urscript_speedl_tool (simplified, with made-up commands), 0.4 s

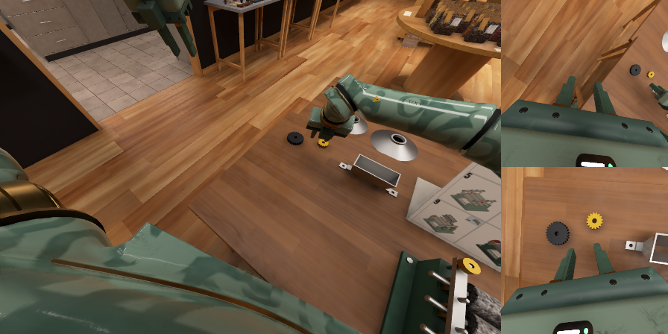R 233 396 406, 14 91 39, 94 0 -35, 35. L -166 171 478, 13 94 32, 97 -6 -23, 35. Base. Camera 1319, 0 82 58, 100 0 0

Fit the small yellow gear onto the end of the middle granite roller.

right: speedl(in_tool([0.083, 0.083, 0.096, 0.44, 0.34, -0.78]), a=5)
right: rq_move(174)
left: speedl(in_tool([0.000, 0.000, 0.000, 0.00, 0.00, 0.00]), a=5)
left: rq_move(173)
set_base([0.000, 0.000, 0.000])
